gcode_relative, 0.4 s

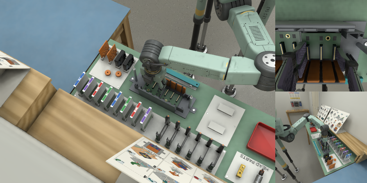R 579 -184 37, 0 0 -100, -14 -99 0, 57. Base. Camera 1029 35 1146, -33 -22 -92, -39 92 -9

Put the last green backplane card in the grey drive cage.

G91 G1 X0.3 Y0.2 Z-11.6 A0.0 B0.0 C0.0 S47.8
